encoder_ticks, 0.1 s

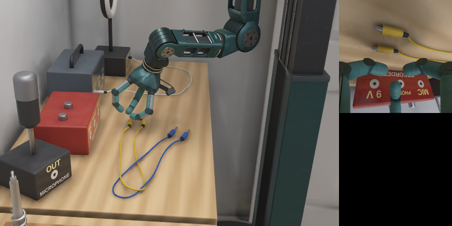R joints -30 -9 108 -29 -94 -46, 397 121 42, 47 28 -84, 7 93 35, 28, tips 0 -22 136, 19 11 136, -19 11 137. Torso joints 841. Base. Camera 297 1337 649, -2 -90 -44, -100 1 3
1710,1949,3279,1715,981,1529,28,0,-22,136,19,11,136,-19,11,137,841,0,0,2048

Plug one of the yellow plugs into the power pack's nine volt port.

1683,1947,3263,1656,1027,1423,28,0,-23,137,19,11,136,-19,11,137,841,0,0,2048
